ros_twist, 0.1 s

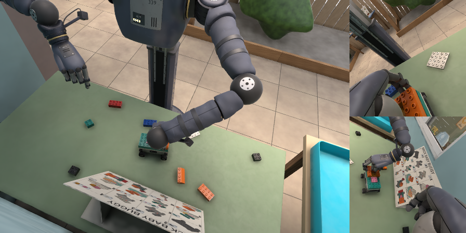R 397 -130 334, 1 0 -100, 57 82 1, 28, tips 15 17 124, 15 76 126, 7 44 74, -10 40 66, -21 39 59. L 400 182 98, -1 0 -100, 99 15 -1, 58, tips 15 -9 124, 24 -82 125, 6 -82 125, -10 -43 56, -22 -42 51. Base. Camera 831 290 883, -58 -11 -81, -29 96 8

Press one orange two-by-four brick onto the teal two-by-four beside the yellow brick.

right_twist: {linear: {x: 0.000, y: 0.000, z: 0.000}, angular: {x: 0.00, y: 0.00, z: 0.00}}
right_gripper: {position: 0.029}
right_thumb: {thumb_x: 0.000, thumb_y: 0.000, thumb_z: 0.000}
right_index: {index_x: 0.000, index_y: 0.000, index_z: 0.000}
right_middle: {middle_x: 0.000, middle_y: 0.000, middle_z: 0.000}
right_ring: {ring_x: 0.000, ring_y: 0.000, ring_z: 0.000}
right_little: {little_x: 0.000, little_y: 0.000, little_z: 0.000}
left_twist: {linear: {x: 0.000, y: 0.000, z: -0.006}, angular: {x: 0.00, y: 0.00, z: 0.00}}
left_gripper: {position: 0.042}
left_thumb: {thumb_x: 0.010, thumb_y: -0.090, thumb_z: -0.040}
left_index: {index_x: -0.005, index_y: 0.045, index_z: -0.015}
left_middle: {middle_x: 0.000, middle_y: 0.040, middle_z: -0.020}
left_ring: {ring_x: 0.000, ring_y: 0.000, ring_z: 0.000}
left_little: {little_x: 0.000, little_y: 0.000, little_z: 0.000}
cmd_vel: {linear: {x: 0.000, y: 0.000}, angular: {z: 0.00}}
